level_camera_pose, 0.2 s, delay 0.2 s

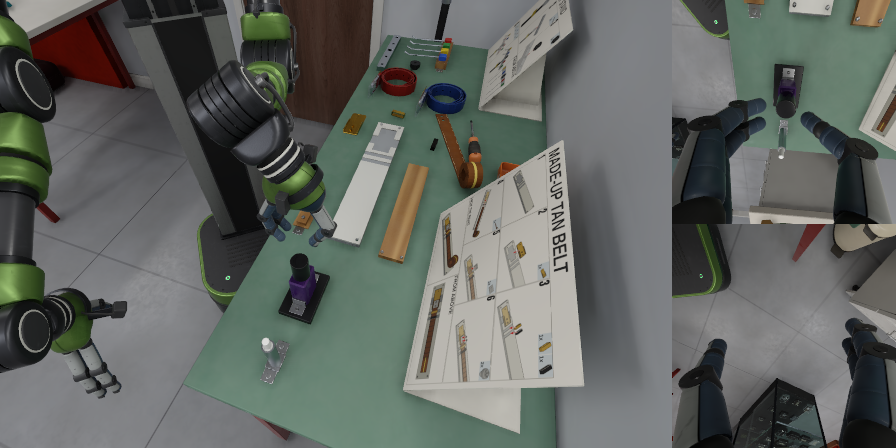R -406 601 199, 0 100 0, 33 0 -94, 126, tips 0 -75 146, 12 74 147, -12 74 147. L -66 454 332, -4 100 2, 94 4 -35, 38, tips 0 27 145, 12 -28 146, -12 -28 146. Base. Camera 1507, -1 79 61, 100 1 0
R399650300500600500533500406126t500500500i500500500m500500500 L484613333496600502594504465038t500500500i500500500m500500500 B500500500

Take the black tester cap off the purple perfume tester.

L483622329496600501594504465041t500503501
